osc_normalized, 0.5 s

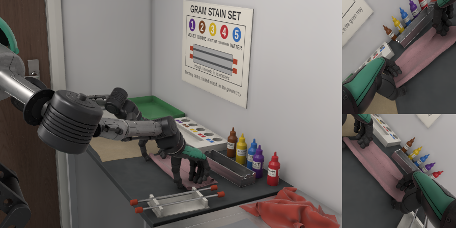R 535 -234 866, 6 2 -100, 95 32 6, 35, tips 15 22 124, 21 72 125, 4 72 125, -12 73 122, -28 75 109. L 529 -37 866, 7 0 -100, -99 13 -7, 36, tips 15 -21 124, 21 -72 125, 4 -72 125, -12 -73 122, -28 -75 109. Base. Camera -12 -1218 1422, 43 85 -31, 90 -45 1

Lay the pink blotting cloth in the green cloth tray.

[-0.003, -0.002, 0.000, 0.000, 0.000, 0.000, 0.35, 0.004, 0.021, 0.000, -0.002, -0.009, 0.000, 0.000, -0.015, 0.000, 0.000, -0.031, 0.000, -0.001, -0.029, 0.000, -0.009, 0.000, 0.000, 0.000, 0.000, 0.000, 0.60, 0.006, -0.097, -0.018, -0.003, 0.050, -0.010, 0.000, 0.031, -0.007, 0.000, 0.032, 0.000, 0.000, 0.027, 0.000, 0.000, 0.000, 0.000]
